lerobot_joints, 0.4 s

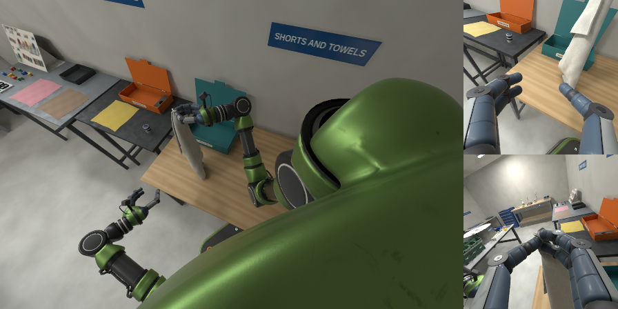R joints 16 7 122 97 -94 53, 558 -118 503, 73 68 -10, 65 -73 -21, 0, tips 0 -7 142, 12 7 144, -12 5 144. L joints 23 -15 115 74 -104 26, 465 153 246, 73 -53 -43, -57 -82 4, 58, tips 0 38 145, 12 -37 147, -12 -37 147. Torso joints 746. Base. Head -35 60. Camera 88 -38 935, 41 -29 -87, -57 -82 0
{"right_j1.pos": 15.6, "right_j2.pos": 7.3, "right_j3.pos": 122.4, "right_j4.pos": 97.5, "right_j5.pos": -93.6, "right_j6.pos": 53.3, "right_grip.pos": 0, "right_thumb_x.pos": 0.0, "right_thumb_y.pos": -6.6, "right_thumb_z.pos": 141.7, "right_index_x.pos": 11.5, "right_index_y.pos": 6.7, "right_index_z.pos": 143.9, "right_middle_x.pos": -11.5, "right_middle_y.pos": 5.2, "right_middle_z.pos": 143.9, "left_j1.pos": 22.7, "left_j2.pos": -15.0, "left_j3.pos": 115.3, "left_j4.pos": 74.1, "left_j5.pos": -103.8, "left_j6.pos": 25.6, "left_grip.pos": 46, "left_thumb_x.pos": 0.0, "left_thumb_y.pos": 38.4, "left_thumb_z.pos": 145.5, "left_index_x.pos": 11.5, "left_index_y.pos": -37.0, "left_index_z.pos": 146.6, "left_middle_x.pos": -11.5, "left_middle_y.pos": -37.3, "left_middle_z.pos": 146.5, "t1.pos": 746.3, "forward.pos": 0.0, "left.pos": 0.0, "turn_left.pos": 0.0, "pan.pos": -34.9, "tilt.pos": 60.0}

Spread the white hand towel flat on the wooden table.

{"right_j1.pos": 14.6, "right_j2.pos": 8.5, "right_j3.pos": 121.4, "right_j4.pos": 97.8, "right_j5.pos": -95.2, "right_j6.pos": 51.3, "right_grip.pos": 0, "right_thumb_x.pos": 0.0, "right_thumb_y.pos": 13.4, "right_thumb_z.pos": 130.1, "right_index_x.pos": 11.5, "right_index_y.pos": -9.3, "right_index_z.pos": 135.8, "right_middle_x.pos": -11.5, "right_middle_y.pos": -9.9, "right_middle_z.pos": 136.0, "left_j1.pos": 24.2, "left_j2.pos": -15.2, "left_j3.pos": 116.1, "left_j4.pos": 75.9, "left_j5.pos": -106.4, "left_j6.pos": 21.4, "left_grip.pos": 47, "left_thumb_x.pos": 0.0, "left_thumb_y.pos": 38.7, "left_thumb_z.pos": 145.5, "left_index_x.pos": 11.5, "left_index_y.pos": -37.2, "left_index_z.pos": 146.6, "left_middle_x.pos": -11.5, "left_middle_y.pos": -38.0, "left_middle_z.pos": 146.5, "t1.pos": 746.3, "forward.pos": -0.1, "left.pos": -0.1, "turn_left.pos": 0.0, "pan.pos": -34.8, "tilt.pos": 60.0}
